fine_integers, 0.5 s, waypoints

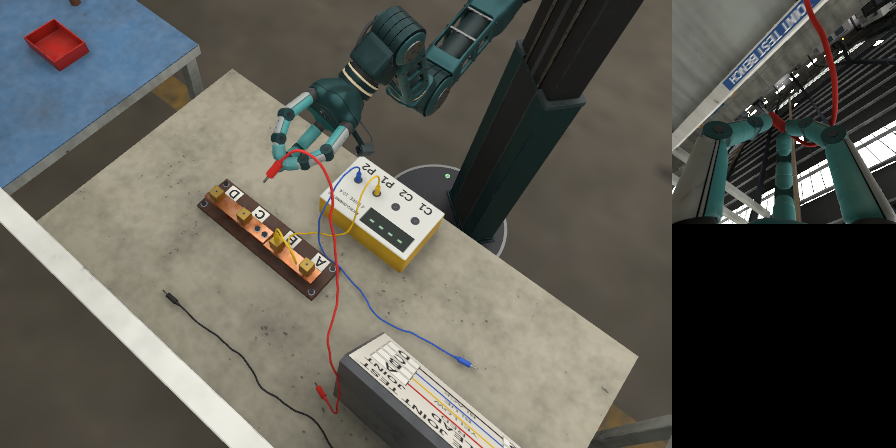R 620 442 592, 75 66 -7, -17 30 94, 14, tips 0 -25 152, 10 6 151, -8 5 149. Base. Camera 646 881 1228, -11 -45 -89, -98 17 4
61976,44212,59162,4647,18069,14328,1366,0,-2515,15223,959,554,15072,-794,458,14946,0,0,0

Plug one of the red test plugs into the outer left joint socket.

62201,44433,58935,4664,18096,14329,0,0,-2510,15257,-166,-96,14388,193,-134,14272,-1958,21,-217
